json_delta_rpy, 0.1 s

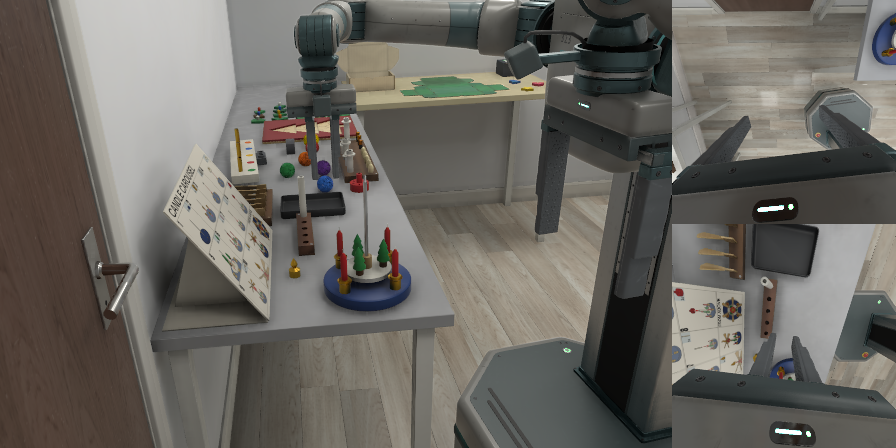R 565 -159 158, -1 0 -100, -99 15 1, 29. L 414 441 260, 0 0 -100, 0 -100 0, 128. Base. Camera 766 892 541, -18 -89 -42, -97 22 -4

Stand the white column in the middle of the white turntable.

{"right": {"position": {"x": 6.7, "y": -21.0, "z": -2.0}}}
